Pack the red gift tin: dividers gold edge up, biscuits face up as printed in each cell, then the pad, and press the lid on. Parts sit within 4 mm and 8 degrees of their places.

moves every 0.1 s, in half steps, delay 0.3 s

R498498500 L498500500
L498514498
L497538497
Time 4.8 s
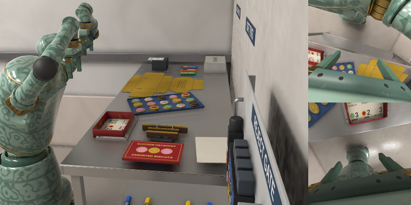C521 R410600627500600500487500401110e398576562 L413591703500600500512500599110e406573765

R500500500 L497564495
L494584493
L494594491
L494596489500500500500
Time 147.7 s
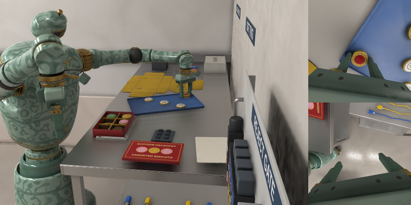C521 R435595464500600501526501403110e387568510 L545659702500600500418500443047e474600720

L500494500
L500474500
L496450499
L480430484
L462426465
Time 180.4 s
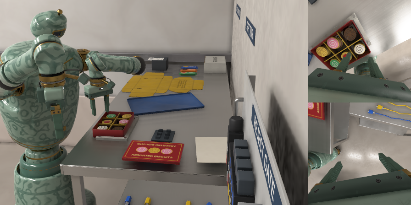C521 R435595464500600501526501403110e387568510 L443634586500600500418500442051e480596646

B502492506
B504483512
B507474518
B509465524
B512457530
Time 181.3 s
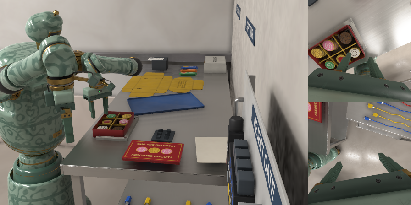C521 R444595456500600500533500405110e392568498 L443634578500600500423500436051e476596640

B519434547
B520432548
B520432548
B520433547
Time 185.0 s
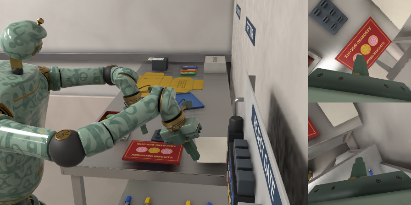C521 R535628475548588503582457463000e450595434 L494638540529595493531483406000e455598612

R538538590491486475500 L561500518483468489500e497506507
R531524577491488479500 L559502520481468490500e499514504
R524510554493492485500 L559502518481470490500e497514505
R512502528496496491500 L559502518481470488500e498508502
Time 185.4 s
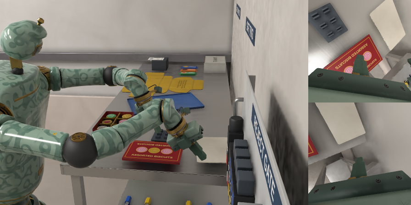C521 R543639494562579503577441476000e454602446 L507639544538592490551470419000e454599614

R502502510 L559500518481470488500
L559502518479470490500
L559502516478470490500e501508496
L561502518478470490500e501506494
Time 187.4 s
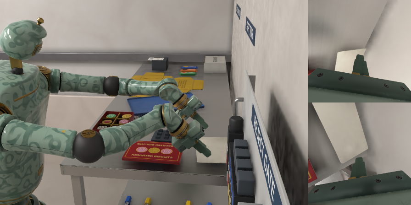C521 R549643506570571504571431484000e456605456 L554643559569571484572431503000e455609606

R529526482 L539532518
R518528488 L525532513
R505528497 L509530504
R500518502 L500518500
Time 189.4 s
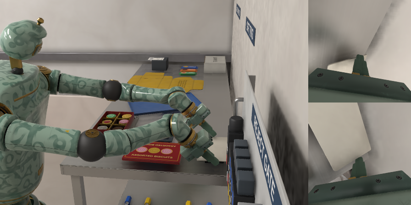C521 R556652505570571504571431485000e457608464 L562653560568571484573431503000e457610593

hold
hold
hold
R498498498
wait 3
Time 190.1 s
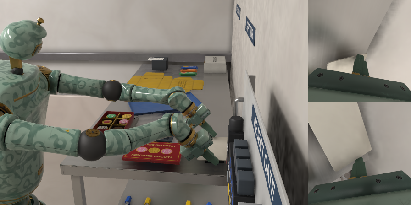C521 R556652506570571504571431485000e457608465 L562653559568571484573431503000e457610592

R499498494 L499498506
R497492488 L498494511
R497466488 L498468511
R499442494 L499444504
R498454498 L498452500
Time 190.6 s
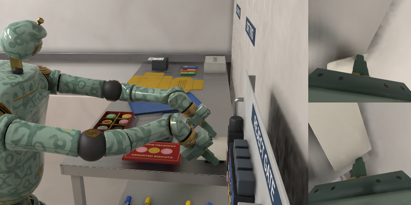C521 R556652505570571504571431485000e457608464 L562653559568571484572431503000e457610593

hold
hold
hold
R492484502e500488490 L490478500
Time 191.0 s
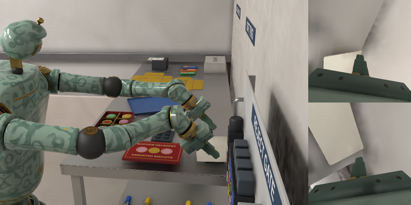C521 R556643504570571504571431485000e457605462 L562644561568571484572431503000e457606595

R485472505 L479464498
R473482510 L464478495
R466502513 L455502491
R475514509 L466516493500500502500
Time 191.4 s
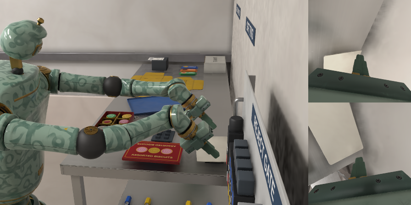C521 R555643504570572504571432484000e457604461 L562643561568571484572431503000e457606597

R488514503 L485516497
R496508501
L498502498
hold
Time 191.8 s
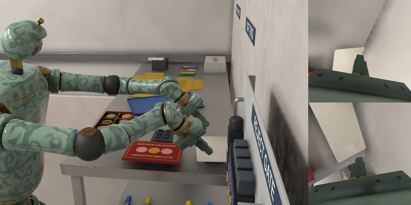C521 R550642506570571504571431484000e457604457 L555642560569571484572431503000e455608606

hold
R511508494 L510512510
R522516489500498500500 L521524520
R528524488 L527532523500498498500
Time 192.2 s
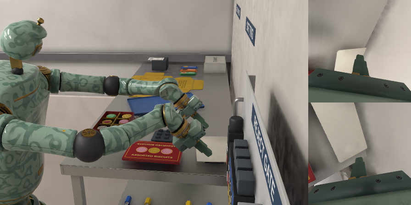C521 R550643506570571504571431484000e456605457 L554643559568571484573431503000e455609606

R526528488 L525534523500498498500
R515530495 L515534513
R503526497 L505530505
R498516502 L500516498
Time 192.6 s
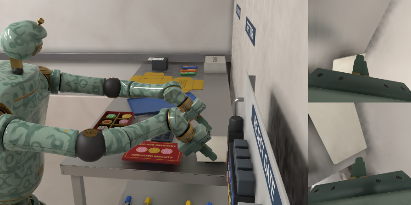C521 R555647504570572505572432485000e457606460 L559649563568571485572431504000e456610603

R499506504 L497502495
R500498510 L498498492
R498496511 L497498488
R499496513 L497496488
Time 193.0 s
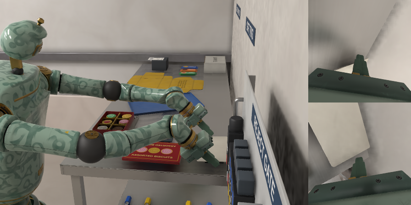C521 R556652504570572505571432485000e457608462 L560654564568571485572431504000e455612600

R499496513 L497496488
L498496492
hold
hold
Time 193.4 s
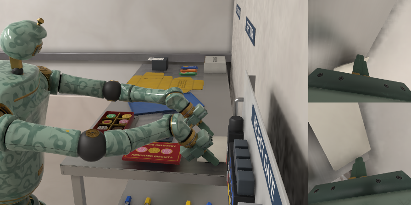C521 R556652506570572505571431485000e457608464 L560654562569571485572431504000e456612599

hold
R498494509 L496494491
R498488509 L496488491
R498474509 L496474491
R498460509 L498458490
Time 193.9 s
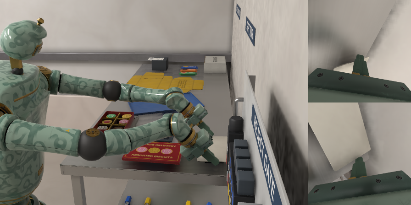C521 R556652506570572504571431485000e457608465 L560654562569571486572431504000e456612599

R498454509 L498452490
R498456509 L496458491
R496474511 L496474493
R496488511
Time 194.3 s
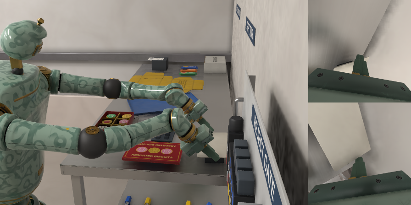C521 R556646506570572503571431485000e457606465 L560648562569571486572431504000e456610600

hold
hold
R477496519 L480496500498504500500
R455496530502500500500e498498472 L462496512498506500500
R433496543502504500500 L444498524498510500500
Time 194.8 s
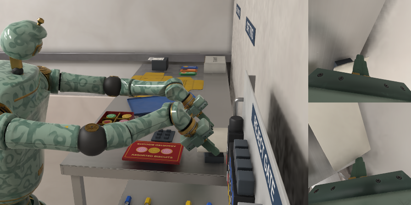C521 R556642506570572504571431485000e457604464 L560644562569571486572431504000e456607600

R420496548502506500500 L433500531498512500500
R413498551502508500500 L429500532498512500500
R411498552502508500500 L427502532498512500500
R413500551502506502500 L429500532498512502500
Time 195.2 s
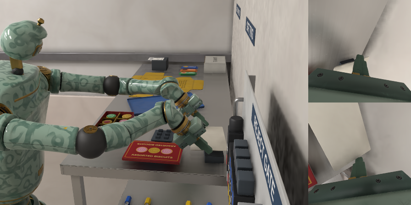C521 R549642510570571502571431484000e457604460 L554644566568571484572431502000e454610612

R416500549502506502500 L431500529497512503500
R433498541502504502500 L443500522496510501500
R451498531502502502500e501494512 L458500513498508500500
R474500520 L478500503
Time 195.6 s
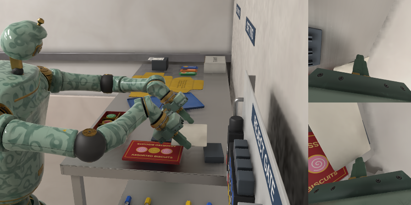C521 R531642519571571497569431479000e457605458 L540644575567571480572431497000e445613630

hold
R495500507502498500500 L496500491
hold
hold
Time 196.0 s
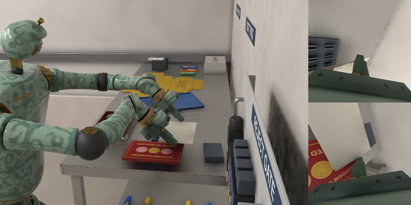C521 R521641525570571495568431477000e457604460 L531643580567571477572431495000e439613638

B499500501
B491502511
B476504528
L491494496 B462506545
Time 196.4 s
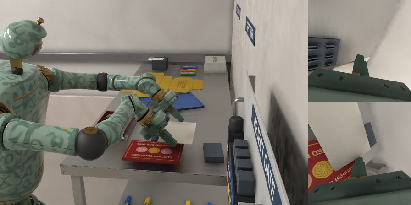C521 R521642525570571495568431477000e457605460 L531644580566571477572431495000e439613638

B454507554
B456506553
B466504541
B482503521
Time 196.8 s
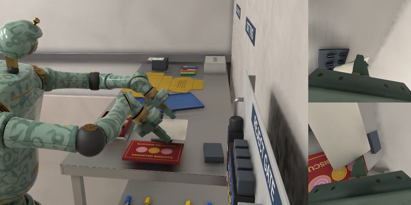C521 R513643538570571500570431481000e452605469 L519644594567572482573431500000e422613646

hold
hold
hold
hold
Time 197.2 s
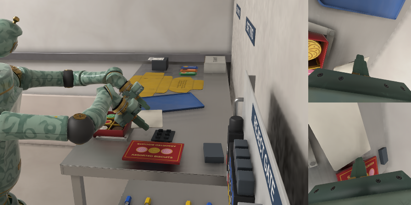C521 R494641560570571508571431490000e445605484 L494643616570571490572431509000e393613655

hold
hold
hold
hold
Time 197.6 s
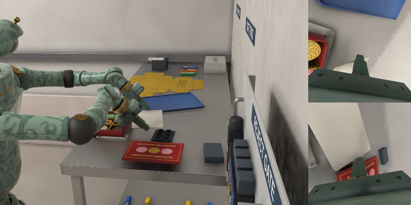C521 R495642560570571508572431490000e445605484 L495644616569571490572431508000e393613655

R472498514502500500500 L477498497498504500500
R447498521502502500500 L456498505498506500500
R420498529502504502500 L435498512498510500500
R406496530502508502500 L425500514498512500500
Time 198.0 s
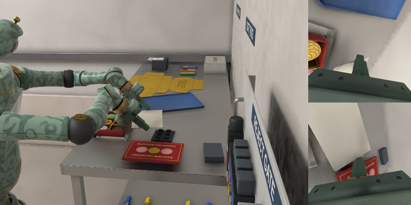C521 R495642560570571508572431490000e445605484 L495644616569571490572431508000e393613656

R398498532502508500500 L419500515498512500500
R399498534502508500500 L417500516496512501500
R401498533502508502500 L417500516496514501500
R402498531500508502500 L421500515496514501500
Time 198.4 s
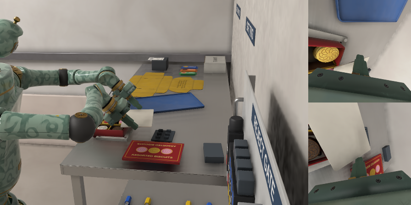C521 R481642564570571505571431486000e444605489 L483644620569571488572431505000e383613663

R418498528500506500500 L433500510496512501500
R439500521502504500500 L448500505
R466504513 L471504498498506500500
R485508507 L488508492
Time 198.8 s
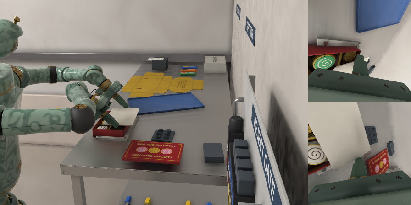C521 R461642570570571500570431482000e442601501 L467644625568571483572431500000e367611671

R495510505 L496512491
R497508505 L498512490
R499504504
hold
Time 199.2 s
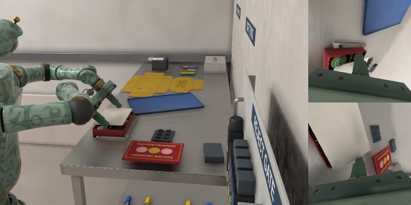C521 R452643572570571499569431480000e440598506 L460644628568571481572431498000e359609673

hold
hold
R499502513502500500500 L499506496498504500500
R498508519 L500510500
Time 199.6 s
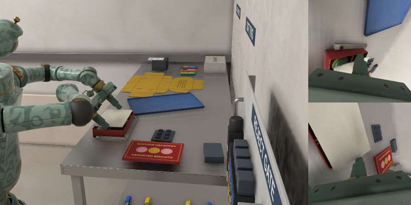C521 R452644573570571499570431480000e440599506 L460646628568571481572431498000e359609673

R497510517502500500500 L500512498
R498510511 L498512492
hold
hold
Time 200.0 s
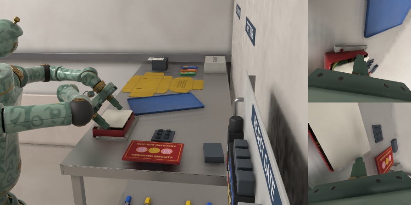C521 R452646574570571498570431480000e440600508 L461647629567571481572431498000e359610673

L497502486496504501500
hold
hold
R498498502 L498502490
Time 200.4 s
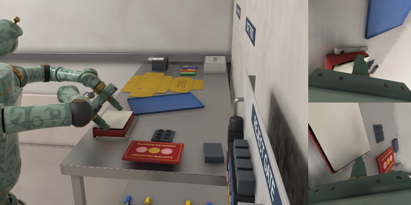C521 R452647575570571497569431479000e439601509 L461648630568571481572431498000e359610673

R498498500 L498502492
L499502494
R500498498
L497502497
R500498498 L498502498
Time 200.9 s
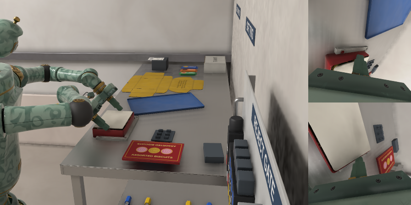C521 R452647574570571498569431479000e439601509 L461648629567571480572431498000e359610673

R499498496 L498502500
R499498494 L498500502
R498494492 L499496506
R498488492 L500490510
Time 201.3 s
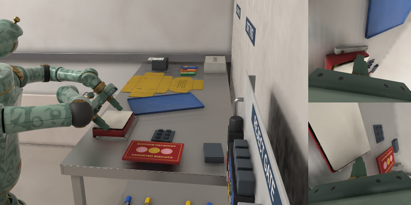C521 R452647574570571499569431479000e440601508 L461649629567571479572431498000e359610673

R499472494 L502472508
R497460495 L498460502e501478504
R497468497 L498466500e504482501
R498484498 L498482500
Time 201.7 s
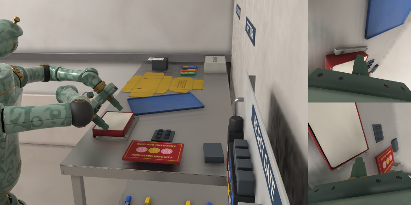C521 R452646573570571499569431479000e440600507 L461648631567571478573431498000e358609673

R500494500
hold
hold
R500470500 L500484498
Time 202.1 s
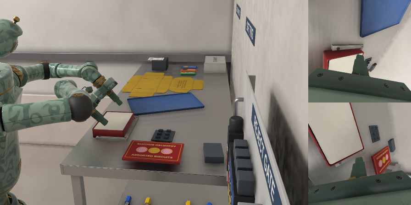C521 R451640572570571499569431479000e440595506 L461642631567571478573431498000e358607674

R500446500 L500468498
R498456498 L498456498
L498456500
L500470500
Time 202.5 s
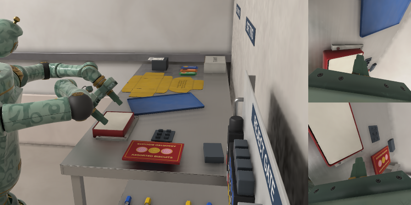C521 R452638572570571499570431479000e440593506 L461641631567571478573431498000e359606674

hold
hold
R500498500
B500500499
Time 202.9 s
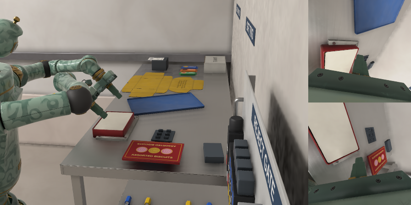C521 R451632572570571499570431479000e440588506 L461633631567571478573431498000e359604674

B503506491
B507518477
B513530460
B518540447
B521546438
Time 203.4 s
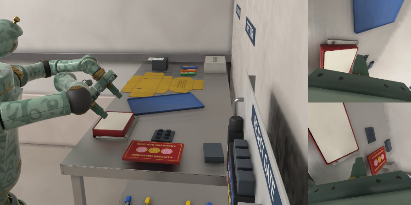C521 R452632572570571498569431478000e440588506 L462632630567571478572431497000e361604674

B522549434
B522548435
B520544442
B516536452
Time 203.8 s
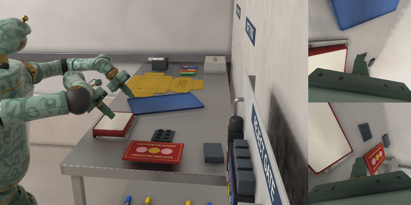C521 R461632570569571488565431469000e439589506 L479632626563571468571431487000e385604684

B511525466
B505513483
hold
hold
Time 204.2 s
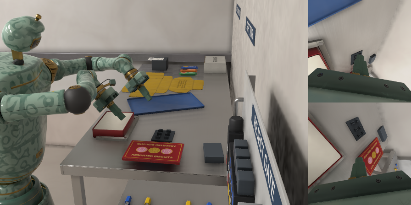C521 R471632566566571476559431458000e439589507 L499633619556571458568431475000e416604692

hold
hold
hold
hold
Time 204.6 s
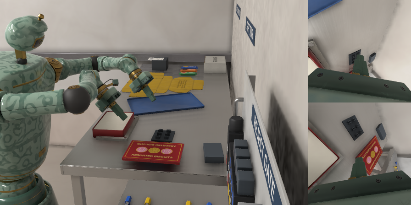C521 R472632565565571474558431456000e438588507 L501632617555571456567431473000e421604692

R508502480502496508540 L499502478502498508540
R519508457505492515540 L503506454503498516540
R531514434509488525540 L505510429507496523540
R537514425510486529520 L507512417508494529520
